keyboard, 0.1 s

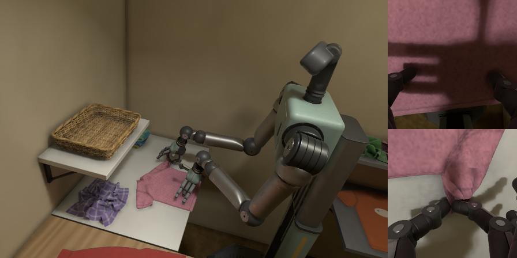R -5 1007 1210, -29 95 8, -93 -30 22, 0, tips 0 -11 143, 23 78 145, 0 6 143, -23 78 145. L 103 1015 1008, -19 98 8, 43 1 90, 91, tips 0 55 145, 23 -103 129, 0 -53 147, -23 -103 129. Base. Camera 1833, 7 53 84, 99 -13 0

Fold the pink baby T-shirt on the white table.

L> d2 s2 x1
